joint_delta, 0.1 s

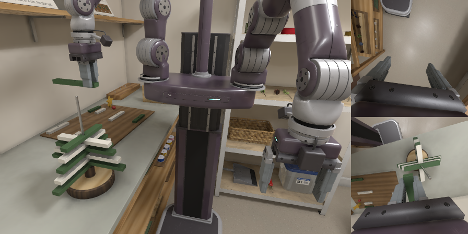R joints 32 -7 18 123 0 46 61, 287 -328 367, 0 0 -100, 100 -5 0, 23. L joints 7 38 13 90 0 40 -7, 499 247 239, 0 0 -100, 0 100 0, 94. Torso joints 875. Base. Camera 867 81 531, -90 -19 -39, -22 98 2

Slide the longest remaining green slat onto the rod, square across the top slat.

R478508496489503507514477 L500500500500501500499500 B500500500
